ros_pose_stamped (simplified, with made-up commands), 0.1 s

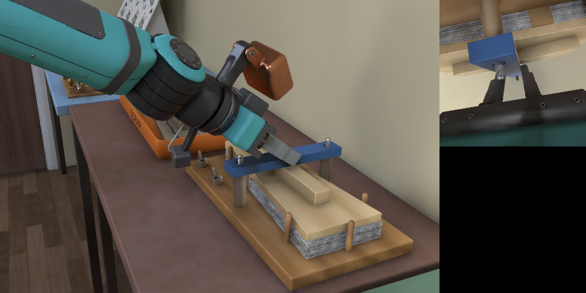R 671 192 94, 80 10 -59, -13 99 0, 29. Camera 389 -408 389, 27 88 -40, 96 -29 0
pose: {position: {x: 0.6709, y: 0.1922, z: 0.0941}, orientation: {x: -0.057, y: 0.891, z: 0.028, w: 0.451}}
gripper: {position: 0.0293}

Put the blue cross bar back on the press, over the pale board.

pose: {position: {x: 0.6711, y: 0.1925, z: 0.0931}, orientation: {x: -0.056, y: 0.891, z: 0.028, w: 0.450}}
gripper: {position: 0.0603}
